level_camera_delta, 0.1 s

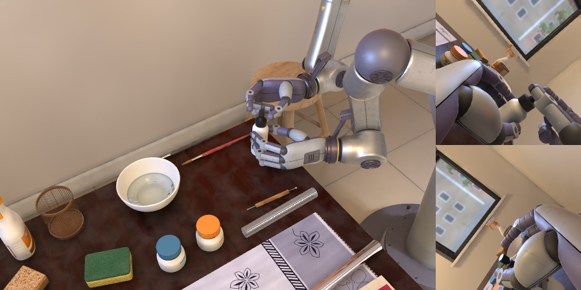R 46 732 820, -39 -2 -92, -92 -4 39, 14, tips 15 26 137, 25 76 138, 6 37 98, -11 31 88. L 47 789 807, -76 3 65, 65 9 75, 30, tips 13 -27 136, 25 -74 138, 5 -74 138, -14 -73 134. Camera 901, -5 71 70, 100 7 0

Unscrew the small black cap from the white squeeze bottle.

R500500500500500500499t500500500i500499499m500500500r500500500 L500500500500500500485t502470490i501513497m500513494r499505499
